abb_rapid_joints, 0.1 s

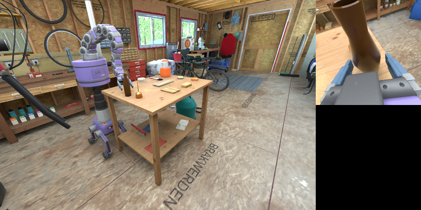R joints -20 23 5 33 25 -26 7, 580 36 941, 82 -24 -53, -28 -96 1, 94. Torso joints 265. Base. Camera 1571 -631 1289, -62 66 -42, 75 66 -5
MoveAbsJ [-20.4,23.4,4.9,32.6,25.5,-26.2,6.5], vmax, fine, tool0;
g_MoveTo 93.6;
Set_torso [264.8];
Set_base [0.0,0.0,0.0];

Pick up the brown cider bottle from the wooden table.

MoveAbsJ [-19.9,24.1,4.7,31.9,25.5,-26.4,6.2], vmax, fine, tool0;
